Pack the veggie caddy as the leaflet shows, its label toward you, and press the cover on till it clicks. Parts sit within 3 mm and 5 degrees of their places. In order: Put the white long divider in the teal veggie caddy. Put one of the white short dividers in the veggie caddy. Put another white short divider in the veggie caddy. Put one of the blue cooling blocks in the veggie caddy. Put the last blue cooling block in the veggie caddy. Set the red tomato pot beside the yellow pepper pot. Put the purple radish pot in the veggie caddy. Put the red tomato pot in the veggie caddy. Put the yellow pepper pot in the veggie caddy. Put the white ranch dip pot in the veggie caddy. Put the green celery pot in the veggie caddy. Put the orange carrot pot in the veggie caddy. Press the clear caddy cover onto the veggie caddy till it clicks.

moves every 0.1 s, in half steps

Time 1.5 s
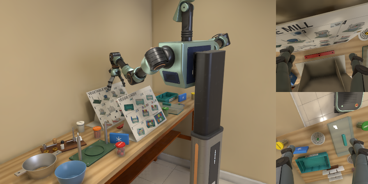C515 R601599716500600500425500434126t500425646i512574647m488574647e665516674 L459599666500600500575500566126t500575645i512426647m488426647e497568602

R503496494 L500498497
R503492494 L500494497
R501480496e496476501 L501482496e499480501
R501466496e496458501 L500464494e499464501
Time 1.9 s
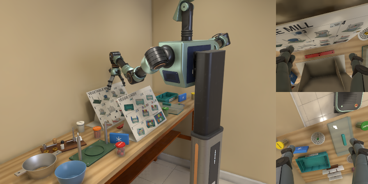C515 R601597716500600500425500434126t500425646i512574647m488574647e666516674 L459597667500600500575500566126t500575645i512426647m488426647e497567602

R503450494e497450500 L500448494e499452501
R504442493e501454499 L500444494e497448503
R503444494e500454500 L501446496e497448503
R503454494e497452500 L500454497e497452503
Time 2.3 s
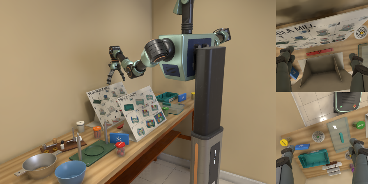C515 R601586716500600500425500434126t500425646i512574647m488574647e666507674 L459586666500600500575500566126t500575645i512426647m488426647e497557602

R501460496e496452501 L500460497e497454500
R501458496e496450501 L500458497e497454500
R501456496e496452501 L499458496e499454501
R503454494e497454500 L499456496e499456501
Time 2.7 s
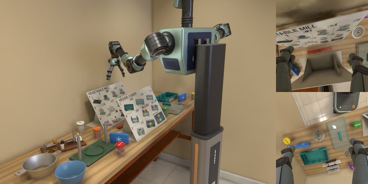C515 R601578716500600500425500434126t500425646i512574647m488574647e666498674 L459578667500600500575500566126t500575645i512426647m488426647e497549602

R503462494e496454501 L500464494e499460499
R503478494e493458504 L501478496e501470499
Re493472504
hold
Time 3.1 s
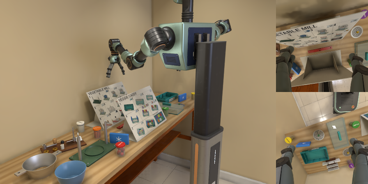C515 R601575716500600500425500434126t500425646i512574647m488574647e665492674 L459575666500600500575500566126t500575645i512426647m488426647e497543602

hold
hold
hold
R501496493
R496498490499498504500
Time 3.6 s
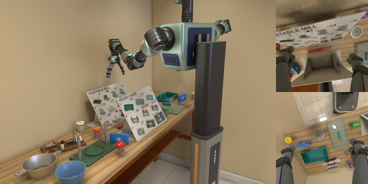C515 R601575716500600500425500434126t500425646i512574647m488574647e665492674 L459575667500600500575500566126t500575645i512426647m488426647e497543602

R484500487497498511500
R470502482496496518500
R457502478493494524500
R446500475492492531500
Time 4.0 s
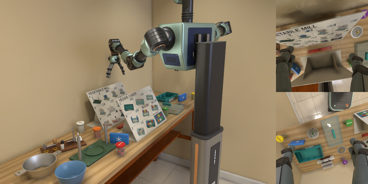C515 R595575713489599496427489432126t500425646i512574647m488574647e666495674 L459575667500600500575500566126t500575645i512426647m488426647e497543602

R433496471492492540500
R422490468491494547500
R413480468491494555500
R408468471492494559500e514552491
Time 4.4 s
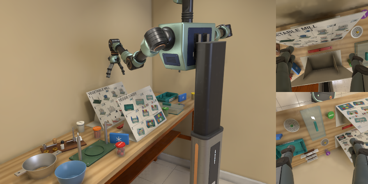C515 R579574708459590488438463430126t500425646i512574647m488574647e669503673 L459575666500600500575500566126t500575645i512426647m488426647e497543602

R402454474495496565500e510556493
R401440481497502569500e506558494
R401426490498506574500e506576486
R407412501501512576500e500584483
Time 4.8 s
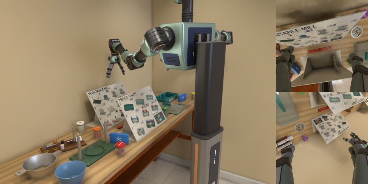C515 R557562704422561485463436432126t500425646i512574647m488574647e670515672 L459575666500600500575500566126t500575645i512426647m488426647e497543602

R421400515501520576500
R435392529499528578500
R452396540498534574500
R469400551495540568500
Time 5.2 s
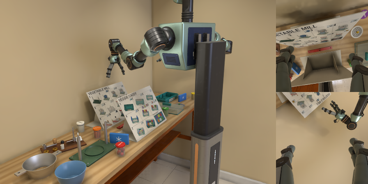C515 R542540711401513501489423437126t500425646i512574647m488574647e669532668 L459575666500600500575500566126t500575645i512426647m488426647e497543602

R488412564489546562500
R502430575485552555500
R514454583482556544500
R522476589478558531500
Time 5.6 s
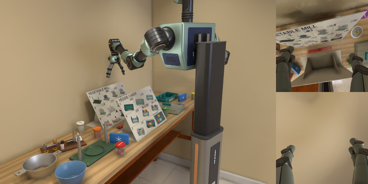C515 R541525727409478536500415447126t500425646i512574647m488574647e661549664 L459575666500600500575500566126t500575645i512426647m488426647e497543602

R525498589476554519500
R526516585475552509500
R523532576470548499500
R519544563467542493500
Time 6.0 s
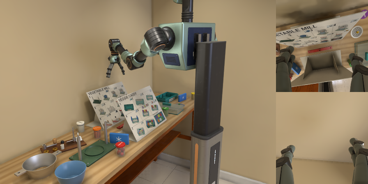C515 R546528746430482569490407466126t500425646i512574647m488574647e650562662 L459575667500600500575500566126t500575645i512426647m488426647e497543602

R510554549465532488500
R499562533463524483500
R487566516462516479500
R480566500462510476500
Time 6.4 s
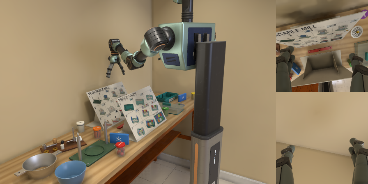C515 R547542755443509582475403493126t500425646i512574647m488574647e637569661 L459575667500600500575500566126t500575645i512426647m488426647e497543602

R477562489463504475500
R477560480464500474500
R481554479469498472500
R490548479471498472500
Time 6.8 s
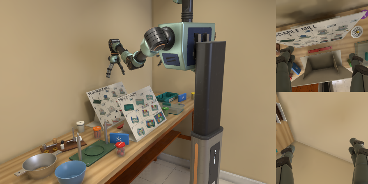C515 R542555752448538577458411516126t500425646i512574647m488574647e625572661 L459575666500600500575500566126t500575645i512426647m488426647e497543602

R497544477473498471500
R504538479477500472500
R508532480480500472500
R511528480481500473500
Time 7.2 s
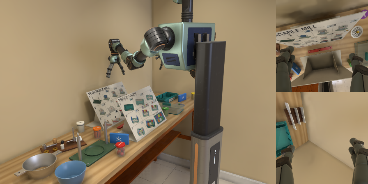C515 R543565748458560568440425530126t500425646i512574647m488574647e616572662 L459575667500600500575500566126t500575645i512426647m488426647e497543602

R511524480483500478500
R511518480484500479500
R511514480484500482500
R510510482487500485500
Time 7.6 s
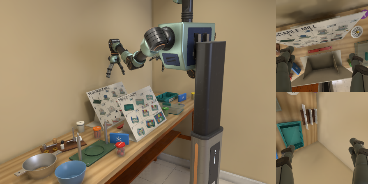C515 R545570744468573560430439537126t500425646i512574647m488574647e611571663 L459575666500600500575500566126t500575645i512426647m488426647e497543602

R508510483490500487500
R506506486493500490500
R504502490493500493500
R504500493496500496500
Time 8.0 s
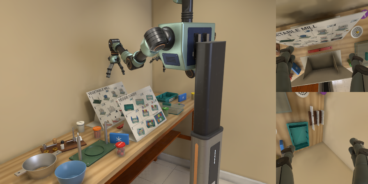C515 R547572742474579555425447540126t500425646i512574647m488574647e608571663 L459575666500600500575500566126t500575645i512426647m488426647e497543602

hold
hold
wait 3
R500496494
hold
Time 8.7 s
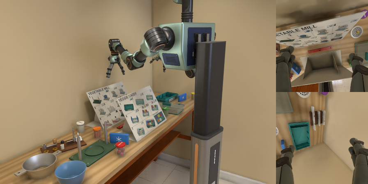C515 R547572742474580555425448541126t500425646i512574647m488574647e608571663 L459575666500600500575500566126t500575645i512426647m488426647e497543602

R500496494
R500496494
hold
hold
R503508494500490492500t500508500i500492500m500492500 L479504485504498501500t500492500i500509500m500509500
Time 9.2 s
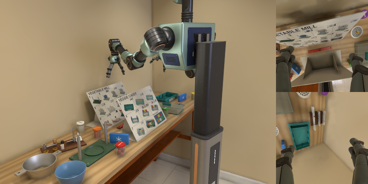C515 R547572741474580555425448541126t500425646i512574647m488574647e608571663 L459575666500600500575500566126t500575645i512426647m488426647e497543602

R506522491498478482500t500512500i500488500m500488500 L454512472507496501500t500488500i500512500m500512500
R507540487498464470500t500511500i500489500m500489500 L423520453511494503500t500489500i500511500m500511500
R508548483498454465500t500509499i500490499m500490499 L407524440513492504500t500491500i500511500m500511500
R510556479498446462500t500507500i500489500m500489500 L399530423513492507500t500493500i500511500m500511500
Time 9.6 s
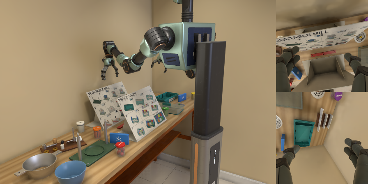C515 R548579740477585548410463522105t500438646i512560647m488560647e609572662 L445579659498600506572497569106t500562646i512439647m488439647e490549595

R514556477497442463500t500506500i500489500m500489500 L400530416509494508500t500494500i500511500m500511500
R517558477495440462500t500506500i500488500m500488500 L406530408506496508500t500494500i500511500m500511500
R518558476495440465500t500507500i500489500m500489500 L413530406504498510500t500493500i500511500m500511500
R517556474493440468500t500507500i500489500m500489500 L420532402502500510500t500493500i500511500m500511500
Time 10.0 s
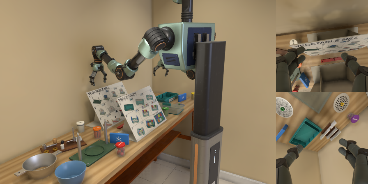C515 R551592735482591538402488483083t500446646i512547647m488547647e610573660 L426585641492599511570498571085t500555646i512453647m488453647e481558580

R518558473493438468500t500508500i500488500m500488500 L420534396497502509500t500492500i500511500m500511500
R518554473493436470500t500508500i500488500m500488500 L427534395494504509500t500491500i500512500m500512500
R521556470491434472500t500509500i500488500m500488500 L431536390493506507500t500491500i500512500m500512500
R524552470490434476500t500509500i500488500m500488500 L439538388492506506500t500491500i500510500m500510500
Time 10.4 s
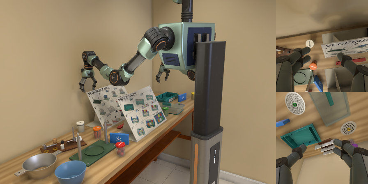C515 R555604730488596526419506442061t500455646i512533647m488533647e612575658 L410593620486599509572504569061t500545646i512466647m488466647e473562563

R522554469488434477500t500509500i500488500m500488500 L441538386490506504500t500491500i500506500m500506500
R524552467487434479500t500512500i500489500m500489500 L445540385490506504500t500489500i500504500m500504500
R522550466487434482500t500512500i500494500m500494500 L448538387490508502500i500501500m500501500
R525550466486432483500t500512500i500496500m500496500 L449540383492508500500t500493498i500507498m500507498
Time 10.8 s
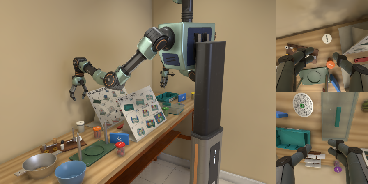C515 R560615723493599513456509411035t500468646i512521647m488521647e613576655 L399601596484599502575510565043t500533646i512473647m488473647e468563546

R525548466486434486500t500506500 L449538386494506500500t500496500i500501500m500501500
R525548463484434487500t500507498i500493498m500493498 L452536392t500493498i500505499m500505499
R526546462484434490500t500504500i500499500m500499500 L455532400500502500500t500498500i500497500m500497500
R525542463483436495500t500507499i500496499m500496499 L465522424503500500500i500498500m500498500
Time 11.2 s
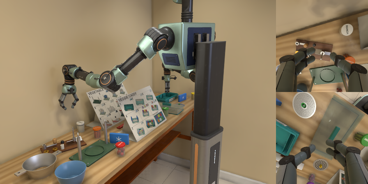C515 R565625715499600501502501400022t500477645i512516646m488516646e615578653 L389609574485599501577511563034t500527645i512476646m488476646e464560530

R524536467483442495500t500514496i500492497m500492497 L475514448504500501500t500501501
R521530476486454497500t500502500i500501500m500501500 L488506472503500503500
R514518483492470500500t500498501i500505501m500505501
R510510490496484499500i500507502m500507502
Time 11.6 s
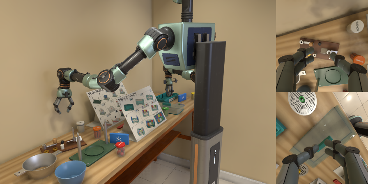C515 R569632710503600491534491407015t500483644i512515646m488515646e616578652 L385611567484599503577511563037t500528646i512474646m488474646e463558525

hold
R501498499500500500500
hold
hold
hold
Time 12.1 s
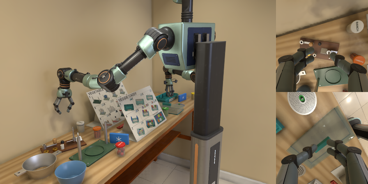C515 R569632709504600491537490407021t500480645i512519647m488519647e616579651 L385611567484599502577511563037t500528646i512474646m488474646e464558525

hold
R504498501 L506496500
R506500503
L504496499
hold
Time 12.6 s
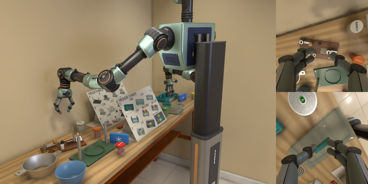C515 R569632710503600491536490407021t500480645i512519647m488519647e616578652 L385611567484599502577511563037t500528646i512474646m488474646e464558525

hold
hold
B500498501
B501492506
B503483514
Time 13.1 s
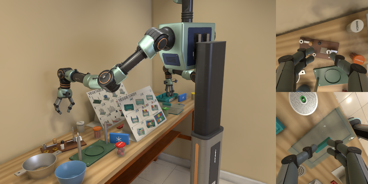C515 R569632710504600491537490408021t500480645i512519647m488519647e616578653 L386611566484599502576511564037t500528646i512474646m488474646e465558525

B505473522
B507464529
B509455537
B511448543
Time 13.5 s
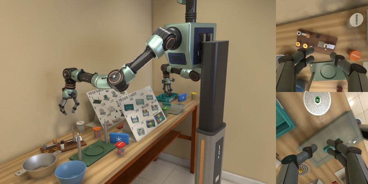C515 R565632722504600491545490411021t500480645i512519647m488519647e617578666 L396611562484599501570511570037t500528646i512474646m488474646e476558527

B513441548
B514435553
B515433555
L503496501 B516430559
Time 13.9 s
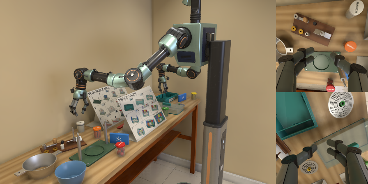C515 R557632740506600492558490419021t500480645i512519647m488519647e616578692 L414611556484599499559511580037t500528646i512474646m488474646e497558534

B516428560
B516429559
R502498499 B515429558
B515432556
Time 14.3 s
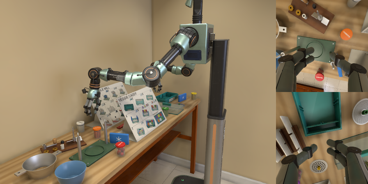C515 R544632758507600493571490430022t500480645i512519647m488519647e611578720 L434611553484599496545511589037t500528646i512474646m488474646e520558545

B514436553
B513442548
B510449542
B509457536
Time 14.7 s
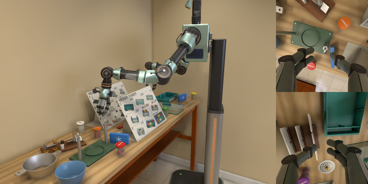C515 R532632771508600494580490440022t500480645i512519647m488519647e603578743 L450610553485599493533511594037t500528646i512474646m488474646e537558557

B507466529
B505473522
B502483514
B501492506
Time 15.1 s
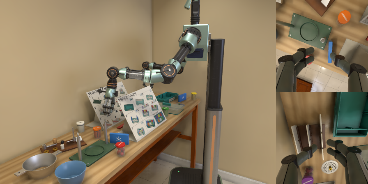C515 R526632776508600494583490445022t500480645i512519647m488519647e598578754 L457610554485599493527511596037t500528646i512474646m488474646e545558563

hold
hold
hold
hold
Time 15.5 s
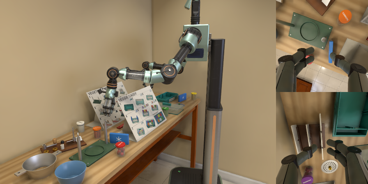C515 R526632775508600495583490445022t500480645i512519647m488519647e598578754 L457611552485599493527511596037t500528646i512474646m488474646e545558563

hold
hold
hold
hold
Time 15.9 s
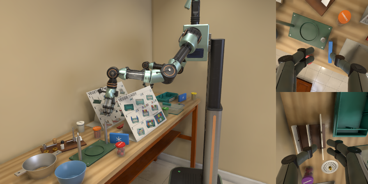C515 R527632775508600495583490445022t500480645i512519647m488519647e598578754 L457611553485599493527511596037t500528646i512474646m488474646e545558563

hold
R500514492t500504500i500496500m500496500
R499534486t500506498i500495499m500495499
R498556480t500503500i500497500m500497500
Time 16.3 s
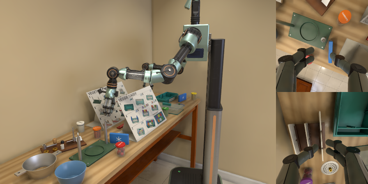C515 R526637773508600495583490445014t500484645i512516646m488516646e598579752 L457611553485599493527511596037t500528646i512474646m488474646e545558563

R498564480t500507497i500494498m500494498
R499566484t500515494i500488496m500488496
R501556494500498500500t500502499i500497499m500497499
R502546500t500494503i500504502m500504502
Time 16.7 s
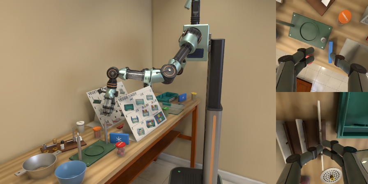C515 R526650771509599494583490445000t500492642i512509644m488509644e596580748 L457611553485599493527511596037t500528646i512474646m488474646e545558563

R502536502500500500500
R502518502
hold
R504500499
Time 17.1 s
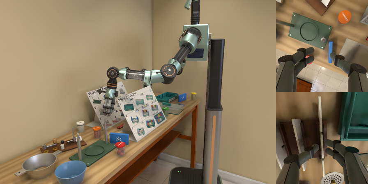C515 R526653771509599494583490445013t500484645i512515647m488515647e594580747 L457611553485599493527511596037t500528646i512474646m488474646e545558563

hold
hold
hold
Rt500505500i500495500m500495500
hold
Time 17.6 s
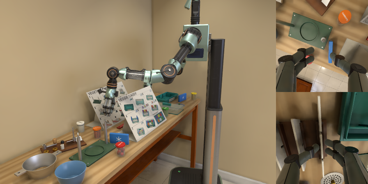C515 R526653770509599494583490445010t500486645i512513647m488513647e595580747 L457611553485599493527511596037t500528646i512474646m488474646e545558563

Rt500505500i500495500m500495500
Rt500505500i500494500m500494500
Rt500505500i500495500m500495500
Rt500503500i500494500m500494500
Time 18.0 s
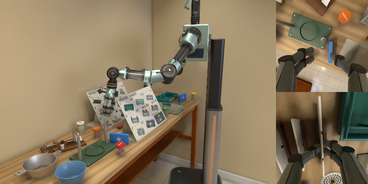C515 R526653770509599494583490445001t500490646i512508647m488508647e595580747 L457611553485599493527511596037t500528646i512474646m488474646e545558563

R502498502t500510495i500492496m500492496
Rt500520488i500485491m500485491
Rt500528481i500479487m500479487
hold
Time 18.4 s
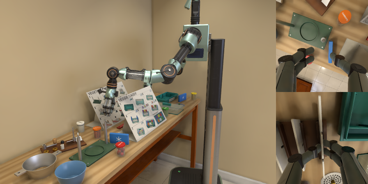C515 R526653771509599494583490445000t500493644i512507646m488507646e595580747 L457611553485599493527511596037t500528646i512474646m488474646e545558563

R502484500t500526484i500478489m500478489
R502460500
R511438514503502504500
R529426535506504511500
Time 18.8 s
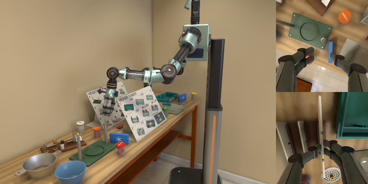C515 R527645772507600496583492444000t500493644i512507646m488507646e597580749 L457611553485599493527511596037t500528646i512474646m488474646e545558563

R558430548507506513500
R591442550508506511500
R615458537507504503500
R630474518503504493500
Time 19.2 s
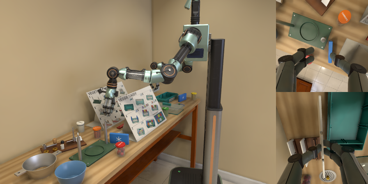C515 R545634781501600501581500441000t500493644i512507646m488507646e619577762 L457611553485599493527511596037t500528646i512474646m488474646e545558563

R627492502497504486500
R621508495497504482500
R599516495495506485500
R573514496496506489500
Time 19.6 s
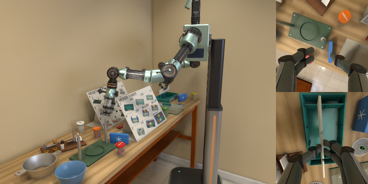C515 R568636781511599499578490438000t500493644i512507646m488507646e638568772 L457611553485599493527511596037t500528646i512474646m488474646e545558563

R545510500
R520504500499502496500
hold
hold
